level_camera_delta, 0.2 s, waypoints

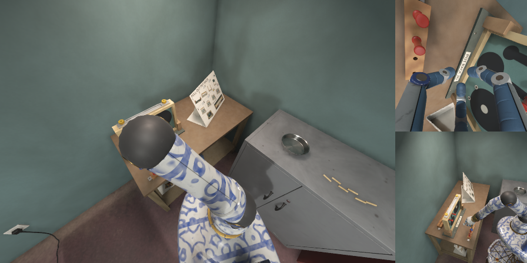R -262 687 392, -32 84 45, -41 -55 73, 26, tips 0 -21 147, 18 10 147, -19 11 147. Base. Camera 835, 0 78 63, 100 0 0

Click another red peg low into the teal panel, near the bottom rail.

R512519480475504483501m500500500 B500500500
